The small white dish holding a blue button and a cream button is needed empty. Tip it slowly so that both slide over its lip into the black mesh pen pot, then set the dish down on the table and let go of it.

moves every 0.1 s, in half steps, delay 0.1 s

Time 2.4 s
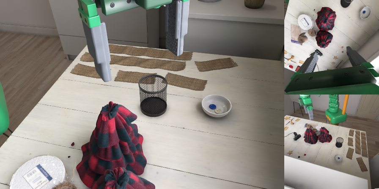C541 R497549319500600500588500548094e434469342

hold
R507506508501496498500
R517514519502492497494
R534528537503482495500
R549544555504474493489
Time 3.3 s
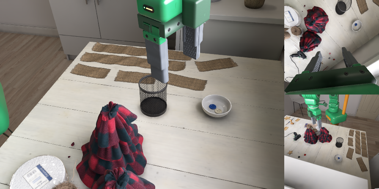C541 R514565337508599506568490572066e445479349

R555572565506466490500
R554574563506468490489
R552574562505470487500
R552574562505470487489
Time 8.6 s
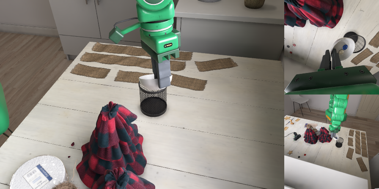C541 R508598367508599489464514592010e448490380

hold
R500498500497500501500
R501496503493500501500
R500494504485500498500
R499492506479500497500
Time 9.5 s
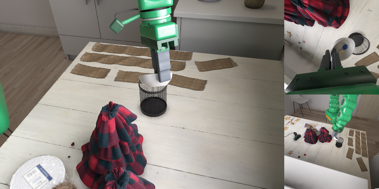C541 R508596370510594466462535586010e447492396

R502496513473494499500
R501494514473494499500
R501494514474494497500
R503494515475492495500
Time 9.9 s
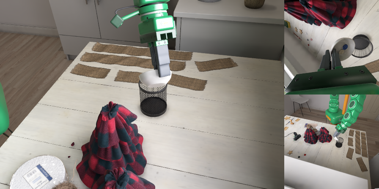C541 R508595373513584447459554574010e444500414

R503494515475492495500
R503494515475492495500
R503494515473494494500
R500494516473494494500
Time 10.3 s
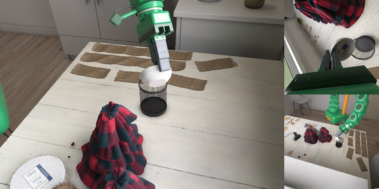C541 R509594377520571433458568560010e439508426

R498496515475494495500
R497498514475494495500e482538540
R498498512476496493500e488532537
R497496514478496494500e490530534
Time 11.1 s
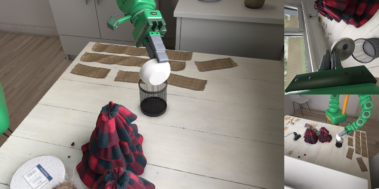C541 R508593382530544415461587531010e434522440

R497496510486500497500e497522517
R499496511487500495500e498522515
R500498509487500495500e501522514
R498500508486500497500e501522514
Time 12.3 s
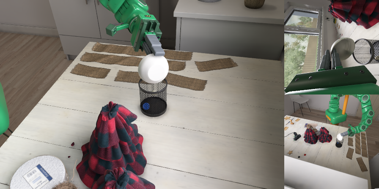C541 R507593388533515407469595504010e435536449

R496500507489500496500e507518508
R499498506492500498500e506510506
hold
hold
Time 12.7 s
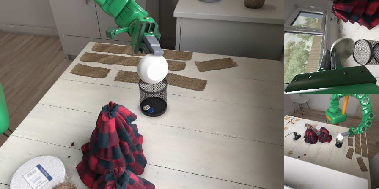C541 R506593389533508406471596498010e436539451

R514492496508502502500
R527484492516504504500
R542480487526504508500
R550478485532504509500
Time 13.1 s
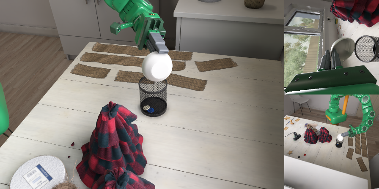C541 R512590388530520407468594510010e441531446

R552480481536504509500
R549486482536504509500
R546494484536506509500
R543500485535506508500
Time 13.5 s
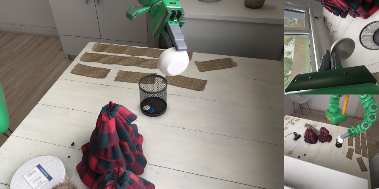C541 R521587384524543413463587533010e449520437

R542504487536504506500
R539508488537504507500
R535512487537506507500
R532516488536506504500
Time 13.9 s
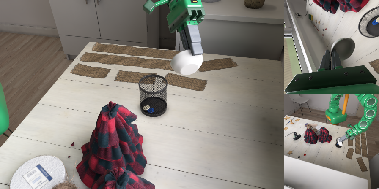C541 R531589381516569429461570559010e460511420

R529520489536506504500
R526526487538506505500
R525530489538504505500
R523534492536504504500
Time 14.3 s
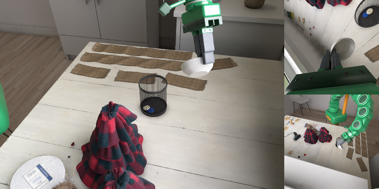C541 R537594378511586451461549578010e468509405

R519538495536506504500
R517538494537506503500
R517538494537506503500
R516542495536506502500
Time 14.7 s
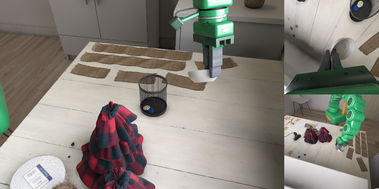C541 R541603377506597476464525590010e473513391

R513548498536506502500
R511552497537506503500
R510552499538506501500
R510552499537506500500
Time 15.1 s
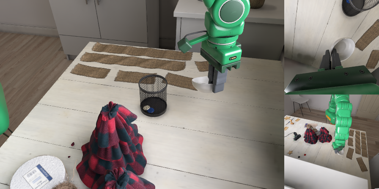C541 R544614376504600503468498595010e478522377

R507558499537506500500e511562444
R504562500537506500500
R502560501532506500500
R503552502526504499500
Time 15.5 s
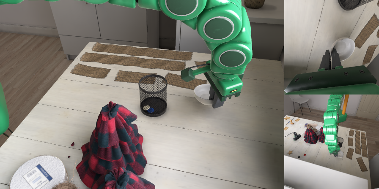C541 R545627376505596529473474593010e480535365

R502542501516502500500
R500528500
R500516500
R500510500
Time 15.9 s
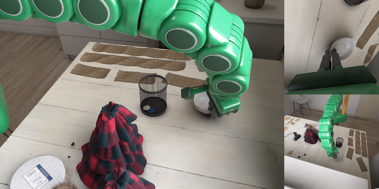C541 R545634377505593535474467591010e481542362

R500504500
hold
hold
R500502500500500500522
hold
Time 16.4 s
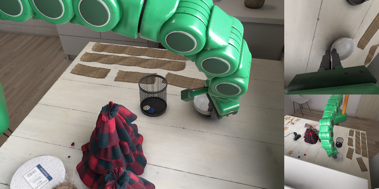C541 R545635376505593535473467591011e481543362

R500500500
hold
R499490497
R499476493
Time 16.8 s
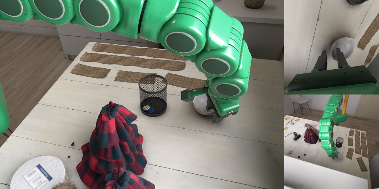C541 R545635376505593535473467591032e481542362

R499454486500500500511
R497430480
R496416479500500500540
R497412480500500500540e486454492
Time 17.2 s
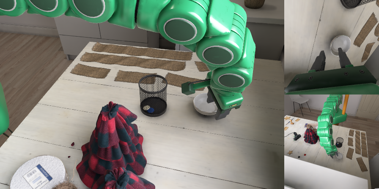C541 R545623373505593535473467591050e479532359

R499422486500500500537
R498444492
R497468496
hold
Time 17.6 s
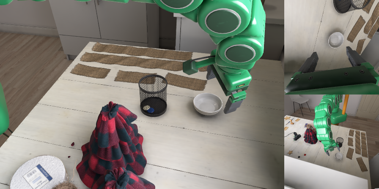C541 R545608370506593535473467591094e476526358

R500498500
hold
hold
hold
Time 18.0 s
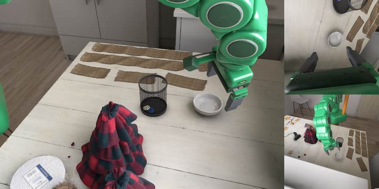C541 R545608370506593535473467591094e476526358

hold
hold
hold
hold
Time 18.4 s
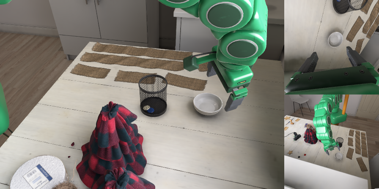C541 R545608370506593535473467591094e476526358

hold
hold
hold
hold
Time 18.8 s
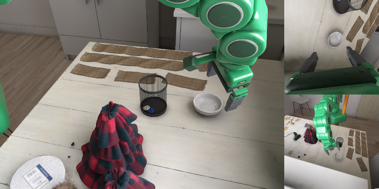C541 R545608370506593535473467591094e476526358

done
